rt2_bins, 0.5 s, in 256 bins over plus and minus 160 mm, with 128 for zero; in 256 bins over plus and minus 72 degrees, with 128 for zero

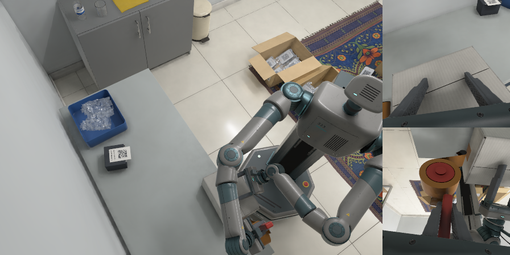R 610 -48 271, -64 29 -71, -48 -87 9, 22. L 510 -247 132, 52 -49 -70, -68 -73 0, 90. Base. Camera 982 -238 1624, -39 -22 -89, -55 83 4

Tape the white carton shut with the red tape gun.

0 127 128 127 128 128 128 255 128 128 128 128 128 128 75 128 128 128
